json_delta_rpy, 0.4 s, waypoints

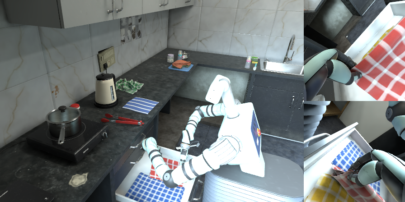R 391 29 568, 0 0 -100, -2 100 0, 1, tips 11 34 103, 18 45 104, 4 49 105. L 580 33 566, 0 0 -100, -2 100 0, 0, tips 14 -34 103, 17 -46 105, 3 -46 104. Base. Camera 121 1130 1597, 37 -81 -45, -90 -43 2

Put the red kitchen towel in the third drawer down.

{"right": {"position": {"x": 1.4, "y": -57.1, "z": -45.8}, "rotation": {"roll": -0.2, "pitch": 0.1, "yaw": 0.0}, "grip": 0.00, "thumb": {"thumb_x": 5.4, "thumb_y": 25.9, "thumb_z": -13.4}, "index": {"index_x": -1.8, "index_y": -15.0, "index_z": -7.2}, "middle": {"middle_x": 0.8, "middle_y": -10.8, "middle_z": -4.5}}, "left": {"position": {"x": 1.0, "y": -57.4, "z": -40.4}, "rotation": {"roll": -0.1, "pitch": -0.2, "yaw": 0.1}, "thumb": {"thumb_x": 2.8, "thumb_y": -25.3, "thumb_z": -13.4}, "index": {"index_x": -0.8, "index_y": 17.7, "index_z": -8.7}, "middle": {"middle_x": 0.4, "middle_y": 7.2, "middle_z": -3.3}}}
